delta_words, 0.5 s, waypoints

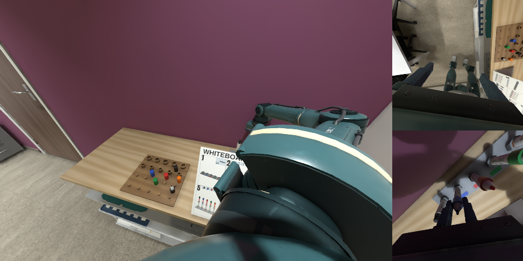R 324 496 566, 0 100 0, 72 0 -69, 24. L -372 186 26, 0 100 0, 61 0 79, 110. Base. Head -52 36. Camera 630, 0 59 81, 100 0 0

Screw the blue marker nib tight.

R left 1 cw 61 tipleft 1 close 2 L right 0 B500500500
